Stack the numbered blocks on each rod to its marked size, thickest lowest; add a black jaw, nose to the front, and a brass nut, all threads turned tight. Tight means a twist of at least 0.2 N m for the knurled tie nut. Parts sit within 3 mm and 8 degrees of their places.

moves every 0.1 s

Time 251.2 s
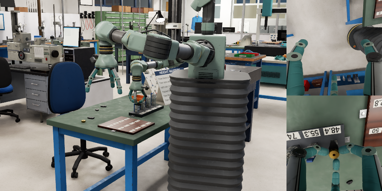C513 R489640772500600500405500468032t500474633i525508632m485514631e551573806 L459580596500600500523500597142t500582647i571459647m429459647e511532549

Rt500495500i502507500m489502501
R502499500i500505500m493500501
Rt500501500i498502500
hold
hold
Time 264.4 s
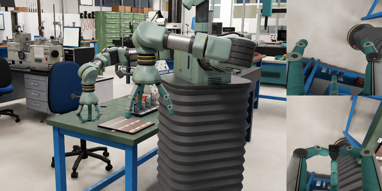C513 R434628632501600500577499564026t500478633i518510632m483509632e456555697 L500580508500600500472500596142t500582647i571459647m429459647e568532494

R510490444499456500500
R509491449499460500500
R508494458499467501500
R507497466499473501500
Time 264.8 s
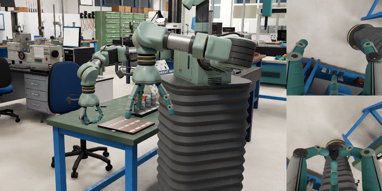C513 R437626616501600500545499589026t500478633i518510632m483509632e456551681 L500580508500600500472500596142t500582647i571459647m429459647e568532494

R505502476500481501500
R503505485500487500500
R502505493
hold
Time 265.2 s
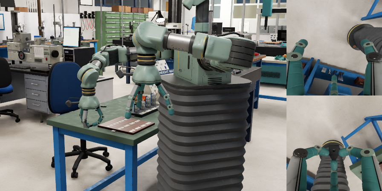C513 R438627608500600500524499597026t500478633i518510632m483509632e456552674 L500580508500600500472500596142t500582647i571459647m429459647e568532494

hold
hold
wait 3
R501499503
hold
